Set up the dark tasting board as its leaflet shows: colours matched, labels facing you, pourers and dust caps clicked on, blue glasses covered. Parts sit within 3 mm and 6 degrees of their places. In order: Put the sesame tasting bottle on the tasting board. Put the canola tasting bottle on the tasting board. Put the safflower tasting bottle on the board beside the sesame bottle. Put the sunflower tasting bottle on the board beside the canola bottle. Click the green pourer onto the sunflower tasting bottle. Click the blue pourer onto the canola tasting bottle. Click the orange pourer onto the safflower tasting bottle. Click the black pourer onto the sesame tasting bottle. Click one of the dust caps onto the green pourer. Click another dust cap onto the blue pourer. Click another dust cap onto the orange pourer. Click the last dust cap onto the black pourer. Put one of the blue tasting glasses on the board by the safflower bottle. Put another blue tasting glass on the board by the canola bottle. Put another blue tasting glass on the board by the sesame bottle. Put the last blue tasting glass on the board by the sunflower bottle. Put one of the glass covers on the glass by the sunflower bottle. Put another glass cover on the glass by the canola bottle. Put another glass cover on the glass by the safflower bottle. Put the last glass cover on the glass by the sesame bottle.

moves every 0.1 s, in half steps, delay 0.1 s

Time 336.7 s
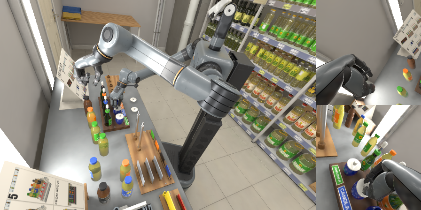C540 R460681445503600499444501417004t517535623i525559625m506553624r486543556e536632527 L447593377499600500600501495017t517470623i525436625m506436624r487460566e551559334

Rt500503500i500498500m500499500
Rt500499500i500501500m500501500
Rt500499500i500501500m500502500
Rt500498500i500502500m500502500
Rt500498500i500502500m500503500
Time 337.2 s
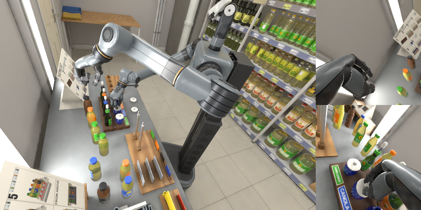C540 R460681445503600499444501417007t517534624i525560625m506554624r486543556e536632527 L447593377499600500600501495017t517470623i525436625m506436624r487460566e551559334

Rt500495499i500505499m500507500r500499502
Rt500497500m500509501r500499505
Ri500502500r500499505
Rr500499505
Rr500499505
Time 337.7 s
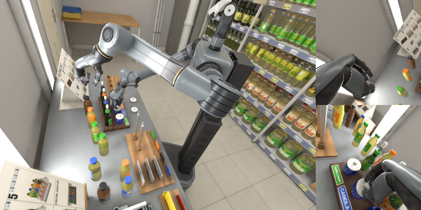C540 R460681445503600499444501417018t517530623i525565624m506563624r487542561e536632527 L447593377499600500600501495017t517470623i525436625m506436624r487460566e551559334

Rr500499504
Rr500499503
hold
hold
R500492500r500500501
R501482501t500498500i500502500m500502500
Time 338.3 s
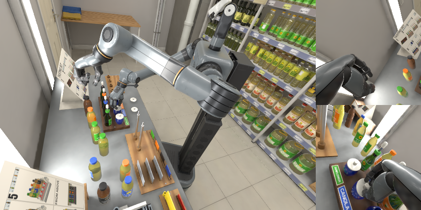C540 R460681445503600499444501417018t517530624i525564625m506564625r487540566e536632527 L447593377499600500600501495017t517470623i525436625m506436624r487460566e551559334

R504464501
R509450506
R521440515
R534442525
R550464535501500501500
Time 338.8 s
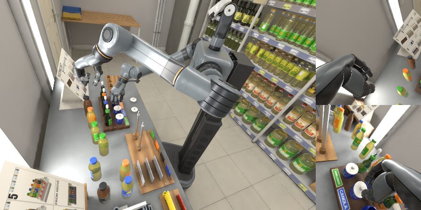C540 R464669447502600499444501417022t516528624i525566625m506566625r487540567e537631533 L446593377500600500600500495017t517470623i525436625m506436624r487460566e551559334

R561492544500500503500
R568522548
R568542548500500500500
R564556544501500501500
R557566539
